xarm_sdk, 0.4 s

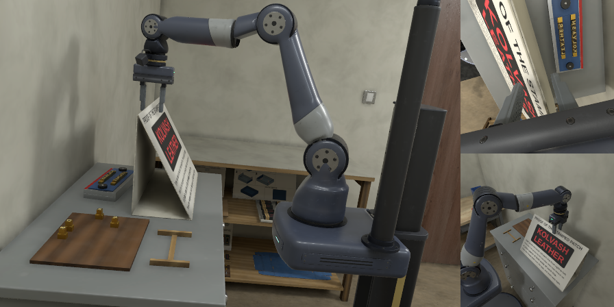R 563 -144 1202, 0 0 -100, 100 2 0, 41. Base. Camera 377 1059 1379, -5 -97 -23, -99 2 11
arm.set_servo_cartesian([562.7, -144.1, 1202.3, -179.9, 0.0, 91.0])
arm.set_gripper_position(321)
base.move(0.0, 0.0, 0.0)

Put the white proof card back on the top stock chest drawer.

arm.set_servo_cartesian([562.6, -144.2, 1207.0, -180.3, 0.0, 91.0])
arm.set_gripper_position(338)
base.move(0.0, -0.1, 0.0)
